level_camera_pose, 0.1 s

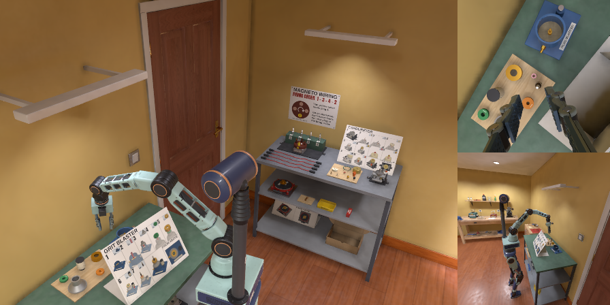R -600 1216 1443, -10 98 18, 96 5 27, 40. Base. Camera 2307, 1 48 88, 100 -1 0
R350804611490598518596505527040 B500500500

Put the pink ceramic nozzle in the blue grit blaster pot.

R346816615491597524597504524040
